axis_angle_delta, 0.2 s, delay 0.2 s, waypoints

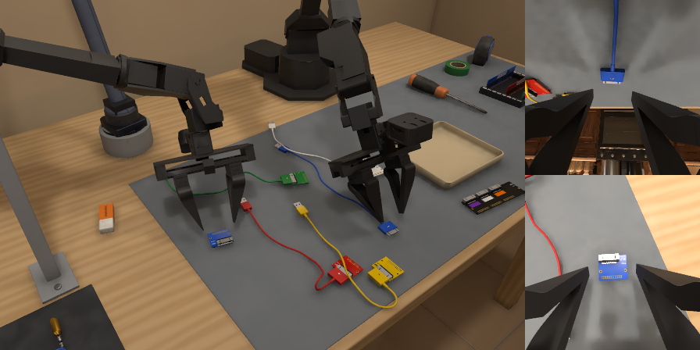R 330 -33 34, 45 -20 -87, -42 -91 -1, 48. L 510 168 38, 57 -15 -81, 26 97 1, 39. Camera 740 -326 498, -58 55 -61, 69 72 -1

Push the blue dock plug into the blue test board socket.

right position: 0.1 0.0 -0.9; rotation: 0.43 0.06 0.90 0.6; gripper: 4.8
left position: 0.0 -0.1 -0.9; rotation: -0.14 0.07 0.99 0.2
